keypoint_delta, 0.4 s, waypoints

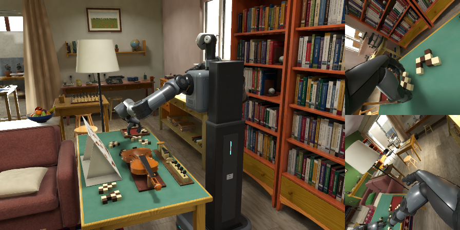R 139 199 2169, -79 32 -51, -43 30 85, 96, tips 17 -13 122, 29 106 124, 6 107 125, -18 107 121. L -286 581 1820, -17 95 25, -76 3 -64, 60, tips 17 -9 123, 27 -85 125, 6 -85 125, -13 -40 67. Camera 661, -1 25 97, 100 2 0

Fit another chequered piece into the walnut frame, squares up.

R500500501500501499500501499 L449513373544508446528512449t500500500i500500500m500500500r500499500
